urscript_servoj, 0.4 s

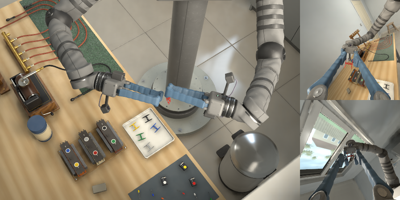R joints 34 53 -28 102 148 -54 83, 573 -165 1122, 32 95 -1, -66 22 -72, 42. L joints 55 5 -31 67 146 -95 -83, 562 -121 1146, -31 -95 2, -67 20 -71, 24. Camera 1076 -195 2090, -46 1 -89, 1 100 0
servoj([0.6010, 0.9232, -0.4804, 1.7827, 2.5902, -0.9483, 1.4557]) # right
rq_move(169) # right
servoj([0.9653, 0.0850, -0.5476, 1.1773, 2.5457, -1.6524, -1.4417]) # left
rq_move(206) # left

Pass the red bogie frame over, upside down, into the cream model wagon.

servoj([0.6238, 0.8994, -0.5073, 1.7835, 2.5521, -0.9179, 1.4695]) # right
rq_move(182) # right
rq_move(226) # left
